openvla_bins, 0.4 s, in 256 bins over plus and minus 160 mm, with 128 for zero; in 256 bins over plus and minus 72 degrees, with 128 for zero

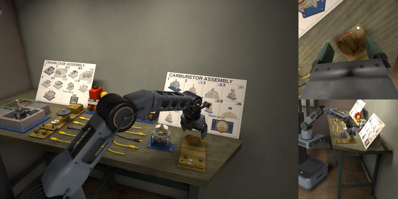R 213 149 880, 24 75 61, 75 26 -61, 88. Base. Camera 514, 2 -93 -37

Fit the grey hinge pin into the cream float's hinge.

129 133 130 127 128 128 227 128 128 128
